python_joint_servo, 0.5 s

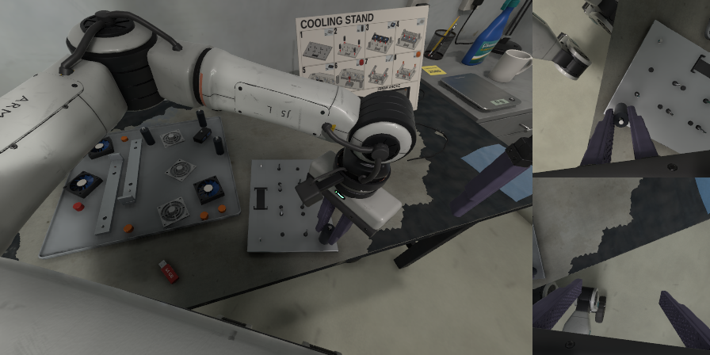R joints -26 132 28 115 -57 71 -140, 392 -295 168, 0 0 -100, 0 -100 0, 128. L joints 93 5 -96 99 -88 84 56, 359 -52 52, 0 0 -100, 62 79 0, 23. Torso joints 204. Base. Head 15 52. Camera 143 19 467, 60 16 -78, 25 -97 0
right.servo_j([-0.453, 2.306, 0.487, 2.015, -0.998, 1.238, -2.451])
right.gripper.move(0.128)
left.servo_j([1.624, 0.080, -1.680, 1.723, -1.530, 1.461, 0.974])
left.gripper.move(0.023)
torso.move(0.204)
base.move(0.000, 0.000, 0.000)
head.move(0.253, 0.901)

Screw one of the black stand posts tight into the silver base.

right.servo_j([-0.458, 2.306, 0.485, 2.016, -1.001, 1.233, -2.450])
left.servo_j([1.614, 0.077, -1.680, 1.715, -1.536, 1.464, -0.199])
left.gripper.move(0.000)
torso.move(0.206)
head.move(0.252, 0.900)
